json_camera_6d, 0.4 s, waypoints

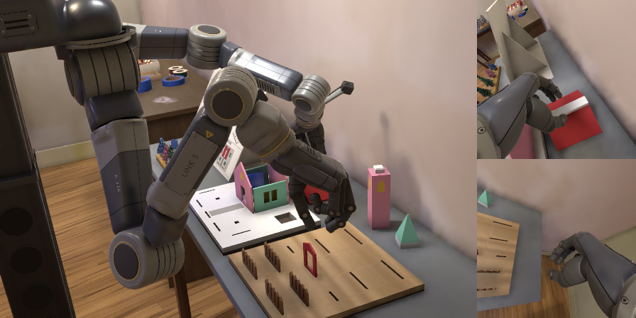R 122 93 820, 9 92 39, 99 -5 -10, 14, tips 15 32 124, 24 61 125, 6 62 125, -10 41 66, -22 39 60. L 201 -16 1400, 33 83 45, 35 34 -87, 33, tips 15 -23 124, 24 -71 126, 6 -71 125, -10 -40 66, -22 -39 60. Base. Camera 635, -9 -92 -39
{"right": {"position": [0.122, 0.093, 0.820], "rotation": [0.075, -0.399, 0.914, 0.993, -0.049, -0.103], "gripper": 0.014, "thumb": [0.015, 0.032, 0.124], "index": [0.024, 0.061, 0.125], "middle": [0.006, 0.062, 0.125], "ring": [-0.010, 0.041, 0.066], "little": [-0.022, 0.039, 0.060]}, "left": {"position": [0.201, -0.016, 1.400], "rotation": [0.879, -0.443, 0.178, 0.347, 0.338, -0.875], "gripper": 0.033, "thumb": [0.015, -0.023, 0.124], "index": [0.024, -0.071, 0.126], "middle": [0.006, -0.071, 0.125], "ring": [-0.010, -0.040, 0.066], "little": [-0.022, -0.039, 0.060]}, "base": [0.000, 0.000, 0.000]}

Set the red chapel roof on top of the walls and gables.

{"right": {"position": [0.123, 0.094, 0.819], "rotation": [0.077, -0.396, 0.915, 0.993, -0.050, -0.105], "gripper": 0.014, "thumb": [0.015, 0.033, 0.125], "index": [0.024, 0.061, 0.125], "middle": [0.006, 0.061, 0.125], "ring": [-0.010, 0.041, 0.065], "little": [-0.021, 0.039, 0.060]}, "left": {"position": [0.202, 0.000, 1.406], "rotation": [0.879, -0.444, 0.176, 0.346, 0.338, -0.875], "gripper": 0.033, "thumb": [0.015, -0.022, 0.125], "index": [0.024, -0.071, 0.125], "middle": [0.006, -0.071, 0.125], "ring": [-0.010, -0.041, 0.066], "little": [-0.021, -0.039, 0.060]}, "base": [0.000, 0.000, 0.000]}
